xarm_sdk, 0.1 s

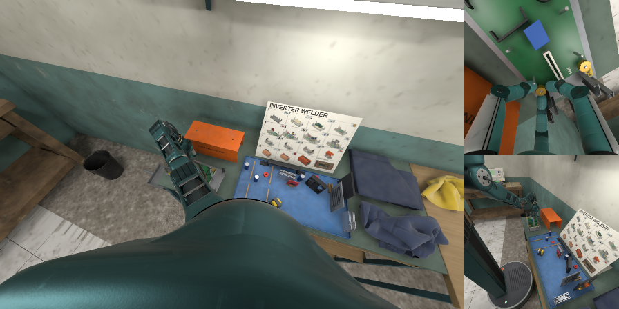R 470 345 40, -2 14 -99, -29 95 15, 19, tips 0 -19 152, 15 9 152, -15 9 152. Base. Camera 98 14 754, 53 10 -84, 19 -98 0
arm.set_servo_cartesian([470.3, 345.4, 39.9, 171.7, 1.1, -162.9])
arm.set_gripper_position(108)
arm.move_thumb(0.0, -18.7, 151.5)
arm.move_index(14.8, 8.6, 151.8)
arm.move_middle(-15.0, 8.7, 151.9)
base.move(0.0, 0.0, 0.0)

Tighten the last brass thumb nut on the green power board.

arm.set_servo_cartesian([470.4, 344.4, 40.1, 171.7, 1.1, -156.6])
arm.set_gripper_position(118)
arm.move_thumb(0.0, -18.9, 151.5)
arm.move_index(16.3, 9.3, 151.8)
arm.move_middle(-16.3, 9.6, 151.9)
